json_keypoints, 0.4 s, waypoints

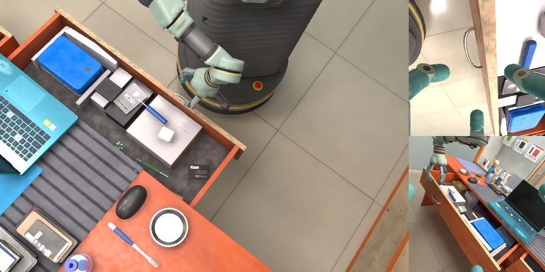R 452 -125 401, 2 99 -12, 100 -2 -2, 142, tips 0 -82 147, 71 41 147, -71 41 147. L 297 429 147, 32 -17 -93, 43 90 -2, 69, tips 0 43 147, 37 -22 147, -37 -21 147. Camera 437 941 1321, -13 -29 -95, -99 14 9
{"right": {"points": [449.2, -244.5, 415.2, 370.5, -123.6, 402.5, 532.6, -127.2, 399.1], "thumb": [0.0, -81.8, 146.7], "index": [70.7, 40.8, 146.7], "middle": [-70.7, 40.8, 146.7]}, "left": {"points": [258.0, 449.7, 258.7, 315.9, 469.5, 146.2, 277.5, 388.9, 147.7], "thumb": [0.0, 43.0, 146.5], "index": [36.7, -21.6, 147.0], "middle": [-36.8, -21.1, 146.6]}}

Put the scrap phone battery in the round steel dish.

{"right": {"points": [449.4, -244.3, 415.2, 370.7, -123.4, 402.4, 532.8, -127.0, 399.1]}, "left": {"points": [281.1, 530.9, 272.0, 339.8, 535.9, 158.3, 266.8, 484.2, 153.6], "thumb": [0.0, 42.8, 146.5], "index": [36.9, -21.6, 146.9], "middle": [-37.0, -21.2, 146.5]}}
